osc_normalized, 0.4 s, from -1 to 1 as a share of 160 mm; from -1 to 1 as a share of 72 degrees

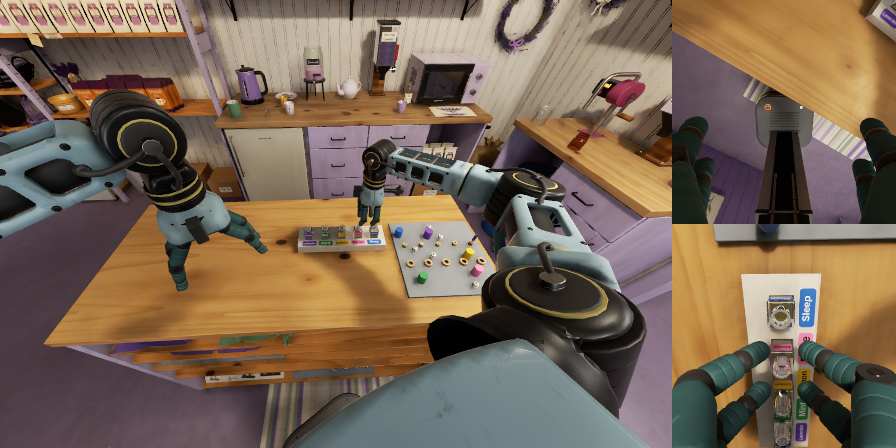R 487 -396 122, 2 5 -100, -86 51 0, 21, tips 19 -19 132, 19 19 131, -19 19 132, -19 -19 132. L 409 8 313, 0 0 -100, 0 -100 0, 112, tips 19 66 131, 19 -66 131, -19 -66 131, -19 66 131. Head -33 47. Camera 113 -37 636, 57 -37 -73, -54 -84 0

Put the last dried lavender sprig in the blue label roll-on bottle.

[-0.344, -0.471, 0.009, -0.007, 0.008, 0.000, 0.61, 0.000, 0.000, 0.000, 0.000, 0.000, 0.000, 0.000, 0.000, 0.000, 0.000, 0.000, 0.000, -0.001, -0.001, 0.001, 0.000, 0.000, 0.000, -1.00, 0.000, 0.000, 0.000, 0.000, 0.000, 0.000, 0.000, 0.000, 0.000, 0.000, 0.000, 0.000, 0.000, 0.000]
